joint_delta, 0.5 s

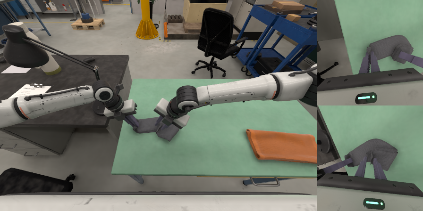R joints 86 27 -108 110 -110 54 -62, 422 -8 200, 16 30 -94, -46 -82 -34, 26. L joints 68 43 -88 101 80 -65 59, 442 121 169, 1 -29 -96, 4 -96 29, 6. Torso joints 394. Base. Head 0 52. Camera 146 0 702, 62 0 -78, 0 -100 0

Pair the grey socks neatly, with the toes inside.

R590630510623590550454500 L562433518518507406550499 B500500500 E499500
